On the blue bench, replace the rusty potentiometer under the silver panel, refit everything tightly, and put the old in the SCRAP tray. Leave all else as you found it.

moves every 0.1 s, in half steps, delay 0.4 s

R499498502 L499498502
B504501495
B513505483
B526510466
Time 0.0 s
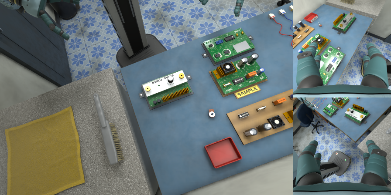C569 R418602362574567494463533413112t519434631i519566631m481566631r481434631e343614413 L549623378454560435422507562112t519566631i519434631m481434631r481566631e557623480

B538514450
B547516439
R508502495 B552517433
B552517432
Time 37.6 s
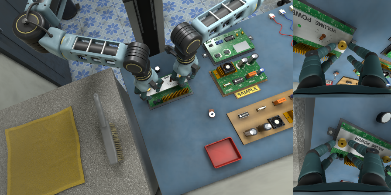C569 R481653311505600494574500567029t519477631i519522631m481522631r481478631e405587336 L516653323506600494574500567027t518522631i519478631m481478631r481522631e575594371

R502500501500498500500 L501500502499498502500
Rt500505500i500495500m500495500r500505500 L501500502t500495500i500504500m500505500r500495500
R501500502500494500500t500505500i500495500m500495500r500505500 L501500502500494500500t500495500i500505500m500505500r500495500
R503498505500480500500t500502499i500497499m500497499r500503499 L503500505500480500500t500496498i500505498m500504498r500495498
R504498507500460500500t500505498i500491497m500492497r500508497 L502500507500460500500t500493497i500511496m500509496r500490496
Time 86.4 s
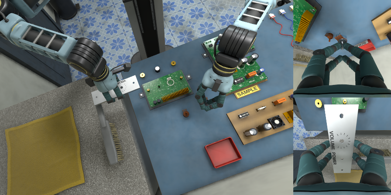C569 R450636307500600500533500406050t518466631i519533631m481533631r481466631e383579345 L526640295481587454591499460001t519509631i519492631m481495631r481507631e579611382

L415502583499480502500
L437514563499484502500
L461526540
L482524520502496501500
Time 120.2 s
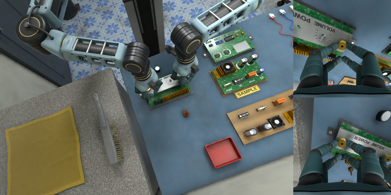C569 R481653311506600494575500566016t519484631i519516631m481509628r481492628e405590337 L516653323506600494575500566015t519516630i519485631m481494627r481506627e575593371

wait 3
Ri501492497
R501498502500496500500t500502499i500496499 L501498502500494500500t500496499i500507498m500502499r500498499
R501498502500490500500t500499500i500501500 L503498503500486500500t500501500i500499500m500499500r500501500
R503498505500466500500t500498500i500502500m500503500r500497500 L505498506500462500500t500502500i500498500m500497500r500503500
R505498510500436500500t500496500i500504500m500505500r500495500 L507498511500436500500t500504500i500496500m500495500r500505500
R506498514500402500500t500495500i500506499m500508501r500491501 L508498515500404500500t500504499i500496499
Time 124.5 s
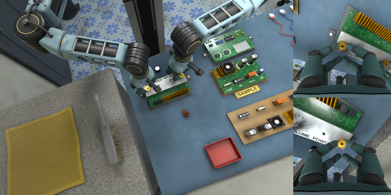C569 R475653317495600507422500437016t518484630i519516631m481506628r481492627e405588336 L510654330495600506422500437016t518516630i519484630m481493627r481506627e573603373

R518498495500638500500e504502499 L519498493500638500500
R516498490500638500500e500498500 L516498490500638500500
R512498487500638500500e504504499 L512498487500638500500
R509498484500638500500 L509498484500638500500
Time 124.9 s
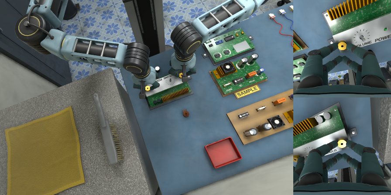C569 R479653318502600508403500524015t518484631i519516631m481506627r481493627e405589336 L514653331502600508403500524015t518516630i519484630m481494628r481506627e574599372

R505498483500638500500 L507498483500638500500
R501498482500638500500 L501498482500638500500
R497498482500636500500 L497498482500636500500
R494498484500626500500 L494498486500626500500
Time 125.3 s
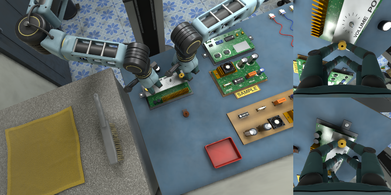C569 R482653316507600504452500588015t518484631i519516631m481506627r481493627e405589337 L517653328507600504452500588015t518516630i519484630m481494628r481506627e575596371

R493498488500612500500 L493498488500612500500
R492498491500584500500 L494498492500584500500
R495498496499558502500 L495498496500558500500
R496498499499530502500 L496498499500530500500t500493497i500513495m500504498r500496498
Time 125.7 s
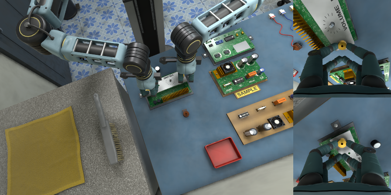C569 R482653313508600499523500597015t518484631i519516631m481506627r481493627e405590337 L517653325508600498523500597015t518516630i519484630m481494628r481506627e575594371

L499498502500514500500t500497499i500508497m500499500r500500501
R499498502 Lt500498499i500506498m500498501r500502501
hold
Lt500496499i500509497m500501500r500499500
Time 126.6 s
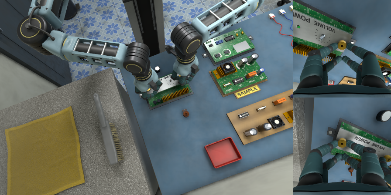C569 R481653311505600494575500566015t518484631i519516631m481506627r481493627e405591337 L516653323506600494575500566017t518516630i519483631m481492628r481508628e575592371

R506500514500404500500t500494500i500505500m500511502r500491502 L506500514500402500500
R507500519500378500500i500503500m500511503r500490503 L507500519500378500500t500501500i500498500m500494501r500506501
R504500522500364500500t500499500m500510503r500491503e502492499 L504498522500364500500m500493501r500508501
R499498523500358500500r500494502 L501498523500358500500t500500501m500492502r500508502
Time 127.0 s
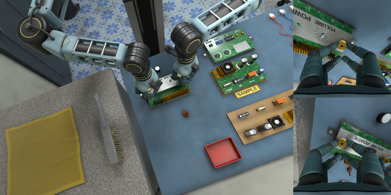C569 R481653311506600494566500575021t518481631i519518631m481508627r481491627e405591337 L516653323507600495566500575021t518519630i519481631m481491628r481509629e575593371

R496498522500356500500m500504501r500496501 L496498522500358500500r500506502
R492498521500356500500 L492500521500358500500t500501500m500496501r500504501
R488500519500356500500 L486500519500356500500t500501500m500497501
R483500516500358500500m500501500 L483500516500356500500r500502500
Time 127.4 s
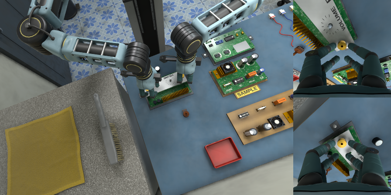C569 R482653314508600500500500600029t518477631i519522631m481519630r481481630e405590337 L517653326508600501500499600026t518521630i519478631m481484629r481516629e575595371

R480498513500358500500 L481498513501356498500
R479498508500356500500 L481498509501356498500
R478498504500356500500 L478498504500356500500
R479500500500356500500 L479500500500358500500e494526505
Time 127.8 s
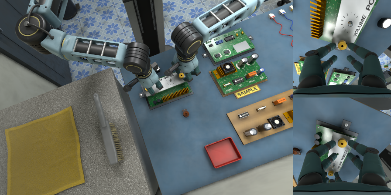C569 R481653317506600506431500572028t518478631i519522631m481521631r481479631e405589337 L516653329505600506431499573027t518522631i519478631m481479630r481521631e575597372

R481498494500358500500 L481500494500358500500
R484498491500364500500 L484500491500364500500
R486498490500388500500 L486498492500388500500
R490500493500418500500 L490498493500418500500
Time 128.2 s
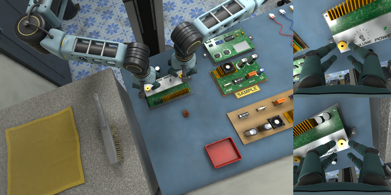C569 R477653318499600508401500484028t518478631i519522631m481522631r481478631e405588336 L512653331498600508401500483027t518522631i519478631m481478631r481522631e574601373

R495500496500452500500 L495500496500452500500
L498500499
hold
hold
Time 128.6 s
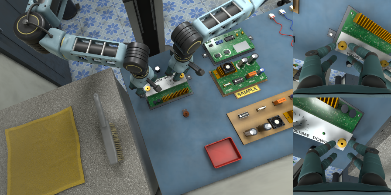C569 R474653317494600505440500420028t518478631i519522631m481522631r481478631e405588336 L509653329493600505440500420027t518522631i519478631m481478631r481522631e573605373

hold
Rt500505500i500494500m500495500r500505500 Lt500495500i500504500m500505500r500496500
R499498504499502502500 L499500502500502500500
Rt500505500i500494500m500495500 Lt500495500i500504500m500505500r500496500
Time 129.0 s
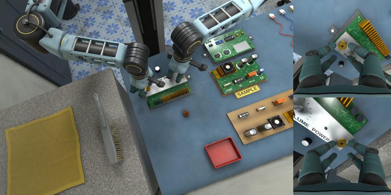C569 R474653316493600504453500412028t518478631i519522631m481522631r481478631e405587336 L509653329492600504453500412027t518522631i519478631m481478631r481522631e573605373

R499498504500506500500t500505500i500495500m500495500r500505500 L501500502500506500500i500504500m500505500r500496500
R501498504500520500500t500502499i500495498m500496499r500504499 L503498505500520500500t500501500i500504500r500496500
R504500507500540500500t500506497i500488495m500491496r500509496e500496500 L504498507500540500500t500499500i500501500m500501500r500500501
R508500509500574500500t500510496i500483492m500487494r500513494 L507500511500574500500t500494498i500506498m500506498r500495498
R513498512500604500500i500483493m500488495 L511500512500604500500t500489496i500512495m500511495r500489495
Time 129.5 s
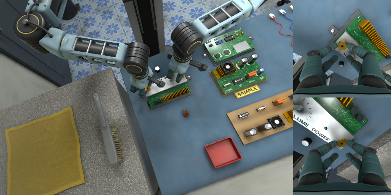C569 R474653316492600504452500412020t518482631i519518632m481518631r481483631e405587336 L509654328492600504452500412020t518518631i519482631m481482631r481519631e573605373

R516498511500626500500t501510497r500508497 L515500513500626500500t500488495i500516493m500514493r500486493
R518498510500634500500 L520498510498634499500t500490496m500510495r500489496
R519498506500636500500 L521498506500636500500t500490497i500516494m500506498
R520498502500638500500 L520498502500638500500
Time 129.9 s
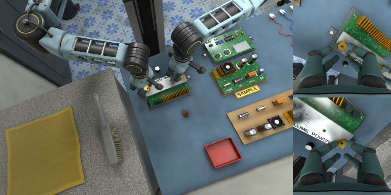C569 R474653317494600506428500430016t518483630i519516631m481507627r481493627e405587336 L510654329494600506428500430017t519517631i519483631m481487630r481515630e573604373

R520498496500638500500 L520498497500638500500m500506498
R519498493499638502500 L519498493500638500500
R516498488499638502500 L517498491500638500500
R513498485500638500500e500498500 L514498488500638500500
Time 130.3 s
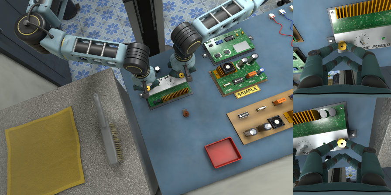C569 R478653319500600509400500503016t519484631i519516631m481506627r481494627e405589336 L513654331500600508400500503015t519516630i519484630m481494627r481507627e574600372

R509498484498638499500 L511498484500638500500
R505498483498638499500 L507498483500638500500
R499498481500638500500 L501498482500638500500
R495498482500636500500 L497498482498636499500
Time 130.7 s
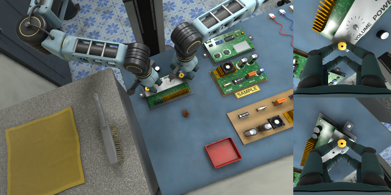C569 R481653317506600506435499576016t519484631i519516631m481506627r481494627e405590337 L516654329506600506435500576015t519516631i519484631m481495628r481507628e575597372

R493498483500626500500 L494498484499626502500
R491498487500612500500 L493498488500612500500
R492498491500584500500 L494498492500584500500
R493498496500558500500 L495498496500556500500
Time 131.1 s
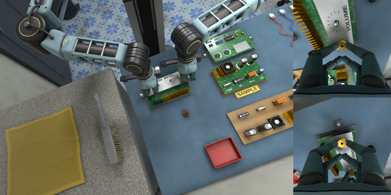C569 R482653313509600499512500599016t519484631i519516631m481506627r481494627e405590337 L517654326508600499513500599015t519515631i519484631m481495628r481507628e575594371

R496498499499530502500 L496498499500530500500
R498498501
Rt499507498i501488496m500499500r500501500
R499498504500500500500t499504499i501492498m500503502r500496502
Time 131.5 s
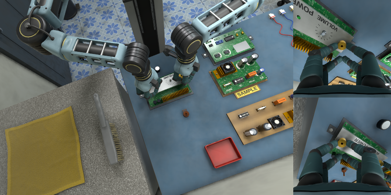C569 R481653311507600494568499573016t519484631i519516631m481506627r481494627e405591337 L516654323506600495569500573015t519515631i519484631m481495628r481507628e575593371

Ri501492498
Rt500503499i501494498m500502501r500498501 Lt500493497i500513495m500504498r500496498
R499498502500496500500t500501499i500498499m500499499r500501499 L501498502500496500500t500497499i500504498m500501499r500499499
R499498504500488500500t500499500i500501500m500499499 L501498502500488500500t500501500i500499500m500499500r500501500
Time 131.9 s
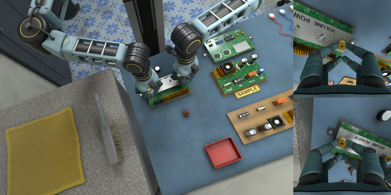C569 R481653310506600494575500566016t519484631i519516631m481507628r481493628e405591337 L516654323506600494575500566015t519515631i519484631m481495628r481507628e575592371

R502498507500464500500t500497500i500503500m500502499r500499499 L505498506500464500500t500503500i500497500m500497500r500503500
R505498510500436500500t500495500i500505500m500505500r500496500 L505498510500438500500t500505500i500495500m500495500r500505500
R506498514500404500500t500495500m500510502r500490502 L506498514500404500500t500506500i500494500m500489502r500510502
R507500519500380500500t500498500m500510502r500489502 L507498519500378500500t500504500i500496500m500488503r500510503
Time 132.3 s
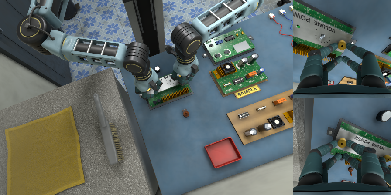C569 R481653311506600494574500567018t518483631i519517632m481508628r481491628e405590337 L516654323506600494574500567016t519516631i519483631m481494628r481508628e575592371

R504500522500364500500m500509502r500491502e502492499 L504498522500364500500i500499500m500490503r500509503
R499498523500358500500r500494502 L499500523500358500500
R496498522500356500500m500504501 L495500524500356500500m500496501
R492498521500356500500m500502501r500498501 L491500522500356500500r500502500
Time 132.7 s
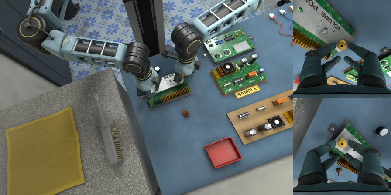C569 R482653313508600498531500595028t518478631i519522632m481516629r481484629e405590337 L517653325508600498531500595029t519522631i519477631m481485629r481516629e575594371

R488500519501356498500 L488498519501356498500
R485498516500356500500r500499500 L483498516501358498500
R480500513500356500500 L480498511501358498500
R479498508500356500500 L479500508500356500500
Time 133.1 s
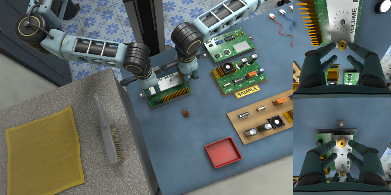C569 R482653316507600505448500586028t518478631i519522632m481521631r481479631e405589337 L517653329507600505448500585029t519523631i519477631m481479631r481521631e575597372

R478498504500358500500 L480500503498356499500
R480498498500358500500 L479500500500356500500
R481500494500358500500 L481498494500358500500
R484500491500364500500 L481500492500364500500
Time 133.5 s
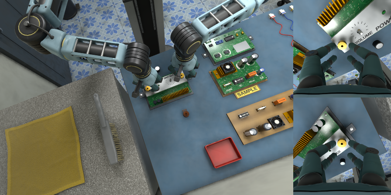C569 R479653318502600508403500526028t518478631i519522632m481522631r481478631e405589336 L514653331502600508404500527029t519523631i519477631m481478631r481522631e574599372

R486498492500388500500 L486498492500388500500e494522505
R490498493500418500500 L492500493500418500500
R495498496500452500500 L495498496500452500500
hold
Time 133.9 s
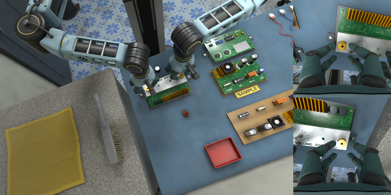C569 R475653318495600507417500444028t518478631i519522632m481522631r481478631e405588336 L511653330495600507417500444029t519523631i519477631m481478631r481522631e574602373

hold
hold
hold
R499500502t500505500i500494499m500495500r500505500 L501500502t500496500i500505500m500505500r500496500
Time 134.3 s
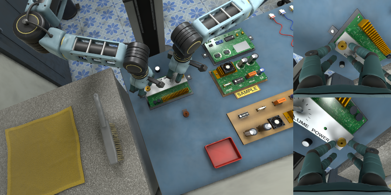C569 R474653316492600504452500412028t518478631i519522632m481522631r481478631e405587336 L509653328493600504452500412029t519523631i519477631m481478631r481522631e573605373

R499502504500502500500 L501500502500502500500
Rt500505500i500494500m500495500r500505500 Lt500496500i500505500m500505500r500496500
R501500504500506500500t500505500i500495500m500495500r500505500 L499500504500506500500t500496500i500505500m500505500r500496500
R501500504500520500500t500502499i500497499m500497499r500503499 L501500504500520500500t500496500i500505500r500496500
R505500506500540500500t500505498i500491496m500492497r500508497e504498499 L502500507500540500500t500499499i500503499m500503499r500498499
R508500509500574500500t500509496i500485493m500487494r500513494 L507500511498574499500t500495498i500509497m500507497r500493498
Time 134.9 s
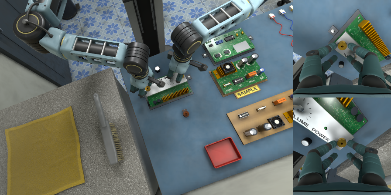C569 R474653316492600504452500412020t518482631i519518631m481518631r481482631e405587336 L509654328493600504452500412022t519519631i519481631m481482631r481519631e573605373

R511498512500604500500i500485494m500488495r500512495 L512500514498604499500t500491496i500515493m500513494r500488495
R515498513500624500500t501511496i500484494m500491496r500509496 L517500513500626500500t500490496i500516493m500513494r500487495
R518498510500634500500 L518498510500634500500t499490497i500516494m500510496r500490496
R519498506500638500500r500505498 L519498506500636500500
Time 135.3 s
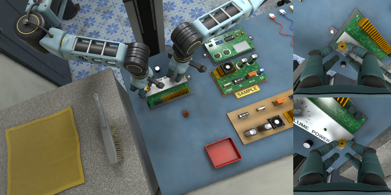C569 R474654317493600505439500421016t518484631i519516631m481512629r481488629e406587336 L509654329493600505439500421019t519518631i519483631m481486631r481515630e573604373

R520498502500638500500 L520498502500638500500
R520498497500638500500e500502500 L520498497500638500500t500490497
R517498493500638500500e502498499 L519498493500638500500
R516498490500638500500 L516498490500638500500
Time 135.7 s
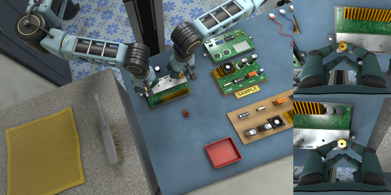C569 R477654318497600508404500472015t518484630i519516630m481506627r481494627e405588336 L512654331498600508404500473015t519517630i519485630m481495627r481507627e574602373

R512498487499638502500 L514498488500638500500
R509498484499638502500 L511498484500638500500
R505498483500638500500 L507498483500638500500
R499498481498638499500 L501498484500638500500
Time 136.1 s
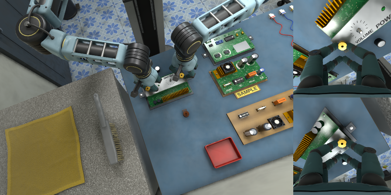C569 R480654318505600508415500552015t519485630i519516631m481506627r481494627e405589336 L515654330504600507415500553015t519516630i519485631m481495627r481507628e575599372

R495498482498636499500 L499498483498636499500
R492498485500626500500 L494498484498626499500
R491498489500612500500 L493498488500612500500
R492498491500584500500 L494498492500584500500t500491497i500517493
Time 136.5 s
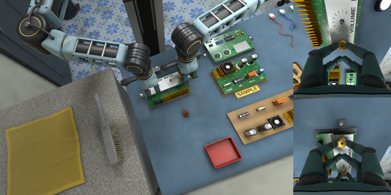C569 R482654315508600502482499598015t519485630i519516631m481506627r481494627e405590336 L517654327508600502482500598015t519516630i519485631m481495627r481507628e575596371

R493498496500558500500 L495498496500558500500
R496498499499530502500 L498498499500530500500
R498498501499514502500 L499498502500514500500
hold
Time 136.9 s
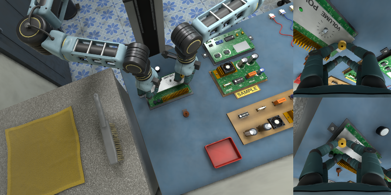C569 R482654311508600496555500583015t519485630i519516631m481506627r481494627e405590337 L517654324507600496555500583015t519516630i519484631m481495627r481507628e575593371

hold
hold
R501498504500496500500t500507498i501487496m500496499r500504499 L501498502500494500500t500494498i500513495m500504498r500496498
R501498504500488500500t500502500i500496499m500499500r500501500 L501498504500486500500t500498499i500504498m500501499r500498499
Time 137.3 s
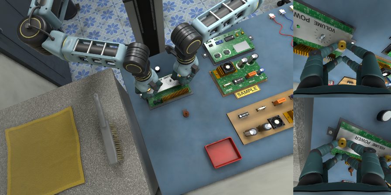C569 R481654310506600494575500566015t519485630i519516631m481506627r481494627e405591337 L516654323506600494575500566015t519516630i519484631m481495627r481507628e575593371

R504498507500464500500t500499500i500501500m500501500r500499500 L504498507500462500500t500501500i500499500m500499500r500501500
R505498510500436500500t500497500i500503500m500503500r500497500 L505498510500436500500t500503500i500497500m500497500r500503500
R506498516500402500500t500496500i500505500m500505500r500495500 L508500515500402500500t500505500i500496500m500495500r500505500
R507498519500378500500 L507500519500378500500t500506500i500495500m500489502r500510502
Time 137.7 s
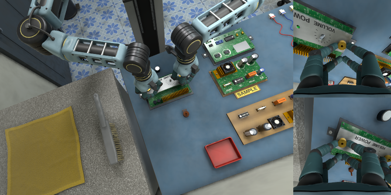C569 R481654311506600494574500568016t519484631i519516631m481507627r481493628e405591337 L516654323506600494573500568016t519516631i519483631m481494627r481507628e575593371

R504500522500364500500m500505500r500495500e502492499 L504500522500364500500t499503501i500497500m500488503r500510503
R499500523500358500500t500499500m500507502r500493502 L499498523500358500500m500490503r500509503
R495498524500356500500t500499500m500508503r500492503 L495498524500358500500m500493502
R491498522500356500500t500499500m500507503r500493503 L491498522500356500500
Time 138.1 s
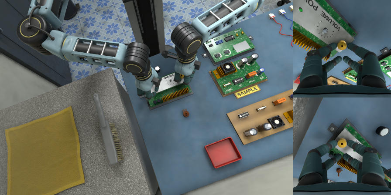C569 R482653313508600498531500595024t519480631i519521631m481511628r481489628e405590337 L517654325508600498531500595025t519521631i519479631m481489628r481512628e575594371

R488498519500356500500t500499500m500505502r500495502 L486500519500356500500r500502500
R485500516500356500500m500504501r500496501 L483500516500356500500
R480500511500356500500 L482500511500356500500
R479500506500356500500 L481498509500358500500
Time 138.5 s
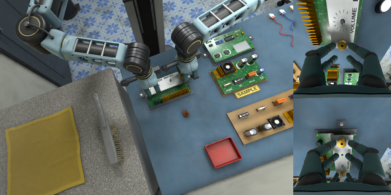C569 R482653316507600504458500591027t519479631i519522631m481517630r481483630e405589337 L517654328507600504458500591028t518522632i519478632m481480631r481520631e575596371

R478498504502358501500 L478498504500358500500
R479498500502358501500 L479498500500358500500
R481498494500358500500 L481500494500358500500
R482498490500364500500 L484500491500364500500
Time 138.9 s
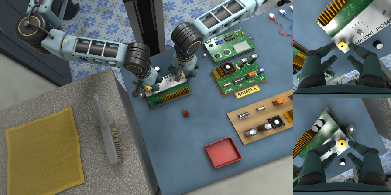C569 R478654318501600508401500516027t519478631i519522631m481522631r481478631e405589336 L514654331501600508401500516028t518522632i519478632m481478631r481522631e574600372

R486498492500388500500 L486500490500388500500
R490500493500418500500 L490500493500416500500
R495500496500452500500 L495498496500452500500
hold
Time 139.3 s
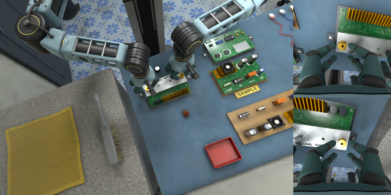C569 R475653317494600506423500436027t519478631i519522631m481522631r481478631e405588336 L510654330495600506423500436028t518522632i519478632m481478631r481522631e574603373

L499498502500494500500
hold
hold
Rt500505500i500494500m500495500r500505500 L499500502t500494499i500506499m500505500r500496500
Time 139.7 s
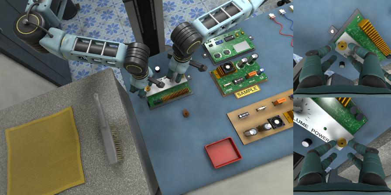C569 R474654316492600504452500412027t519478631i519522631m481522631r481478631e405587336 L509654328493600504452500412028t518522632i519478632m481478631r481522631e573604373

R501498502501502498500 L499500502500502500500
Rt500505500r500505500 Lt500494500i500506500r500496500
R501498502500506500500i500498500m500495500r500505500 L499500504500506500500t501500500i500505500m500505500r500496500
R501498504500520500500t500503499i500495498m500497499r500503499 L500500506500520500500t500501500i500499500r500496500
R502498507500540500500t500507498i500489496m500492497r500508497e502494499 L504500507500540500500t500496498i500504498m500503499r500497499
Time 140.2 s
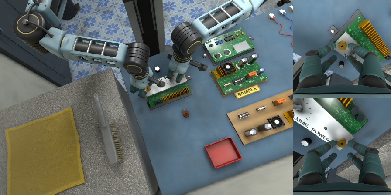C569 R474653316492600504452500412023t519480631i519519631m481520631r481480631e405587336 L509654328493600504452500412023t518519631i519480631m481480631r481520631e573604373

R507500511500574500500t500510496i500483493m500487494r500513494 L507500511500574500500t500491497i500510496m500508497r500492497
R511498512498604499500t500510496i500483493m500488495r500512495 L513498512500604500500t500488496i500516494m500513494r500487494
R516498511500624500500t500512495i500483493m500490496r500509496 L515498513500626500500t500489496i500516494r500488495
R518498510500634500500t500511496m500494498 L520498510500634500500i500516494
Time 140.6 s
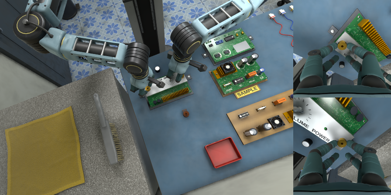C569 R474653316493600505446500416019t519483631i519517631m481515631r481485631e405587336 L509654329493600504446500416020t519519631i519482631m481485631r481516631e573604373

R519498506500638500500 L521498506500636500500t500489496
R520498502500638500500 L520498502500638500500
R520498497500638500500 L520498497500638500500
R519498493500638500500 L519498493500638500500
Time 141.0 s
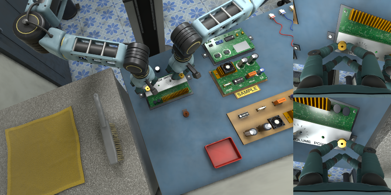C569 R476654318497600508407500462015t519484631i519516631m481506627r481494627e405588336 L511654330497600508407500463015t519516630i519484630m481494627r481507627e574602372

R516498490499638502500 L516498490500636500500
R512498487499638502500 L514498488500638500500
R509498484500638500500 L511498484500638500500
R505498483498638499500 L507498483500638500500
